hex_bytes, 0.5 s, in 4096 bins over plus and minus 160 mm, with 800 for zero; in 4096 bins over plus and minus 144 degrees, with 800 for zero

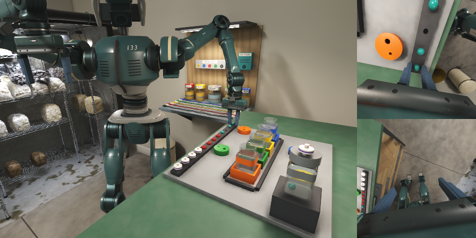R -389 74 595, 0 100 0, -100 0 5, 110. L 260 353 916, 0 100 -1, -81 0 59, 25. Base. Camera 390, -1 34 94, 100 3 0

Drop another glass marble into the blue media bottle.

8008008008008008000008127CB767800800800E4C800800800
